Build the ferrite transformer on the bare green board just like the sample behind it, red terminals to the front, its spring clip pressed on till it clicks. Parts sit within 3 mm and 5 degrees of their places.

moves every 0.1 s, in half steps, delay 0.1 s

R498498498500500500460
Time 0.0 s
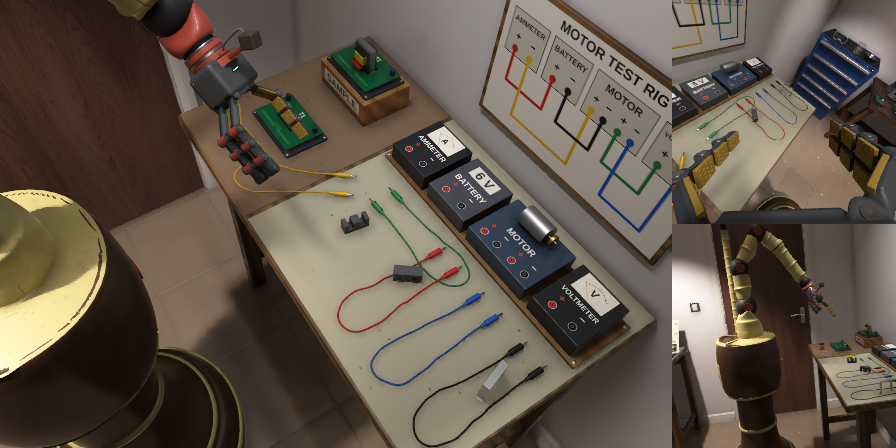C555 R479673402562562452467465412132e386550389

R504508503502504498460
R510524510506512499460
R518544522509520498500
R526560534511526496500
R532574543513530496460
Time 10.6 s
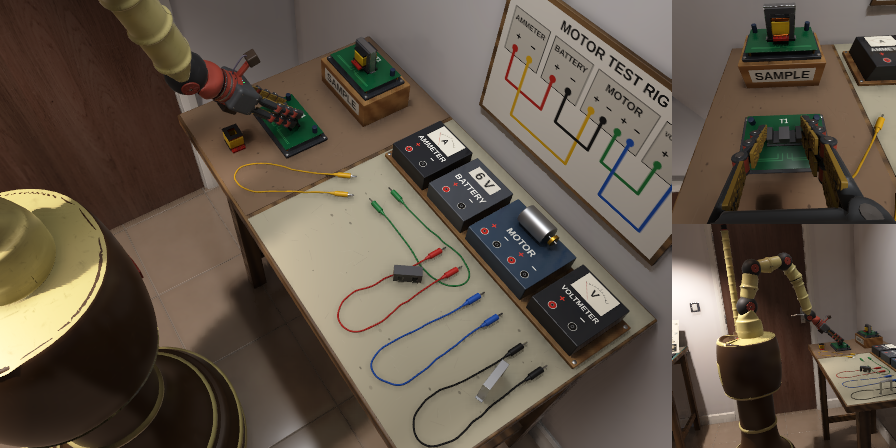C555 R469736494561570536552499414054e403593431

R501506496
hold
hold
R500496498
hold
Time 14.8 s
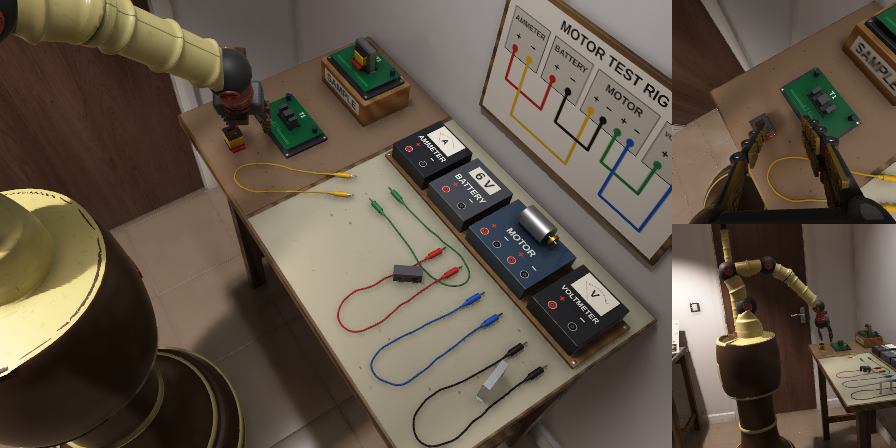C555 R451729476497588548600500507057e394598394

R473498474531450508500
R476500479529458510500
R481504484522468511500
R487502491511480506500
R495500495504492503500
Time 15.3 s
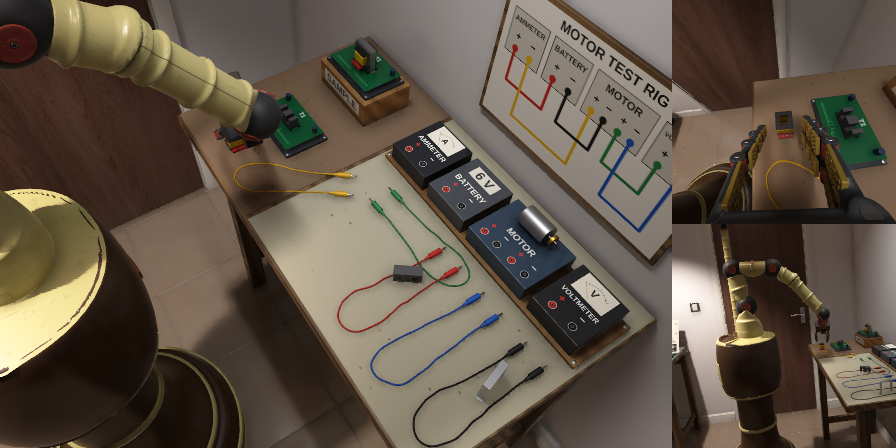C555 R444730471468572561588500547057e404604393

hold
hold
hold
hold
R498498500
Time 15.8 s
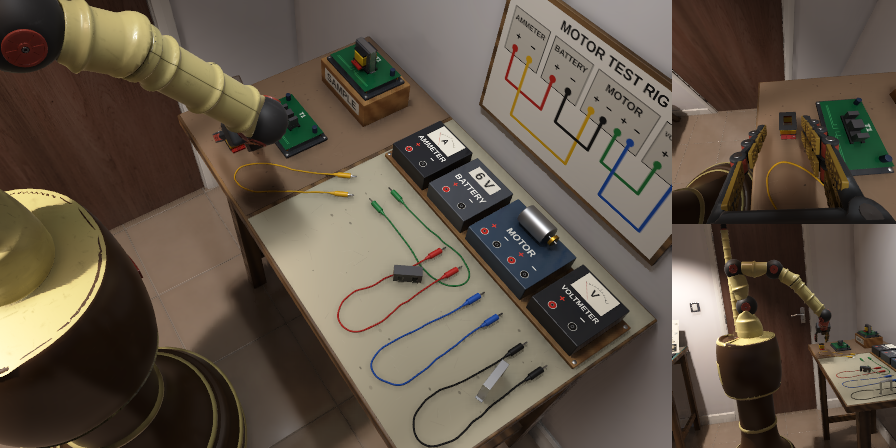C555 R444730471467572561588500548057e405604393

R498500500
hold
hold
hold
R499508506
R499520514
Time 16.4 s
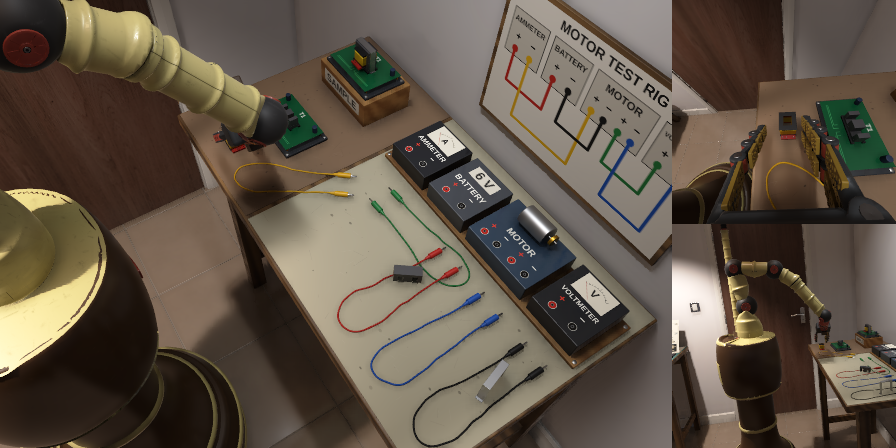C555 R444731471467572561588500548057e405604393

R498528518500502500500
R498526518500502498500
R495526515
R492526511
R493522507500502498500
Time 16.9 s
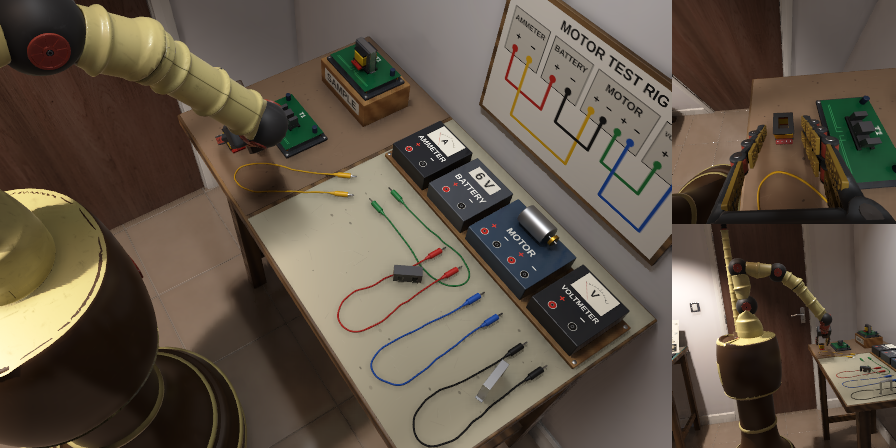C555 R443739477467572561588500548057e408610398

R495514505
Re555466540
R500498500
hold
R498498498500500500468
hold
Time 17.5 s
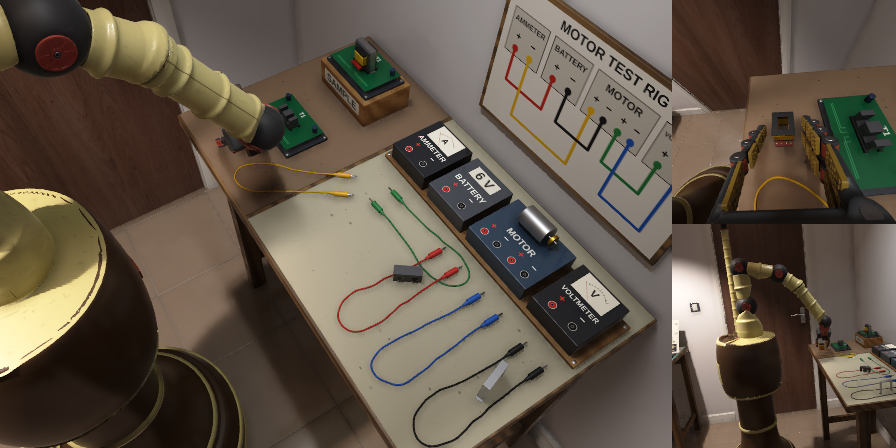C555 R443742478468573561588499547057e408611399

hold
R500496498
hold
hold
hold
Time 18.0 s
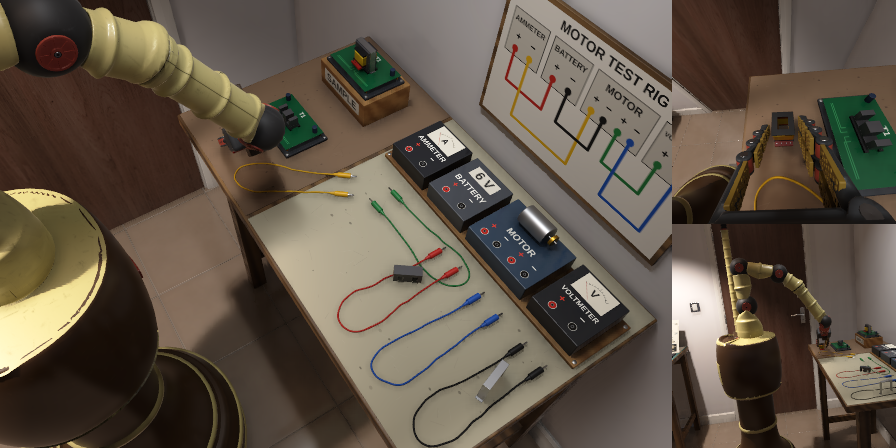C555 R443742478468573561588499547042e408611399

hold
hold
hold
hold
hold
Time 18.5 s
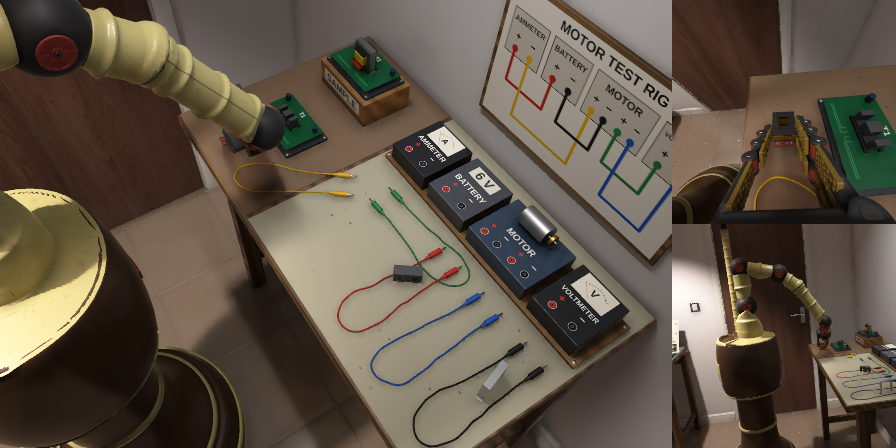C555 R443742478468573561588499547036e409611399

hold
hold
R500482498
R500468498500502500500
R504458501495512497500
R504460501489524496500
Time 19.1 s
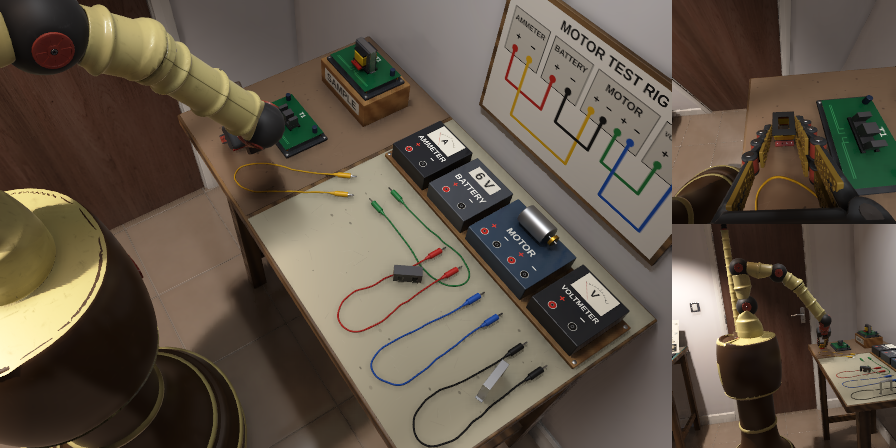C555 R443739478469573561589499547035e407609398

R509460504483538495500
R513464505479546494500
R519466508478550496500
R520470510480550498500
R524472513484550499500
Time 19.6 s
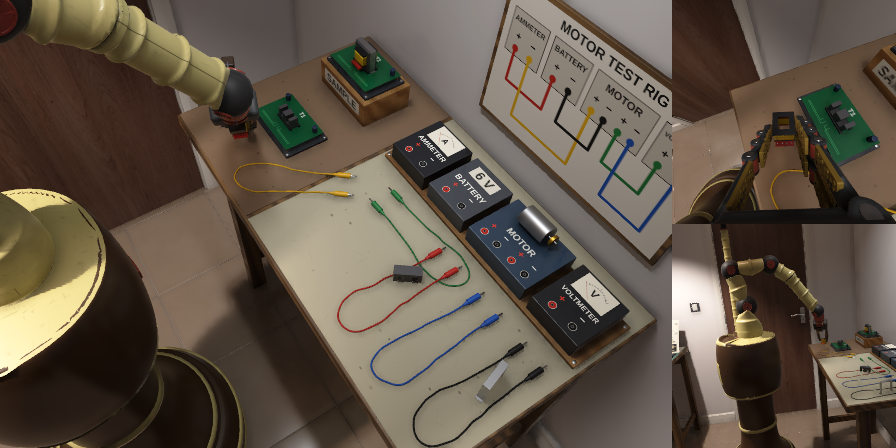C555 R446730479493583556599499514035e397595396

R526474513490550500500
R526476513496550501500
R528478514500550502500
R530482514504550499500
R529484516507550495500
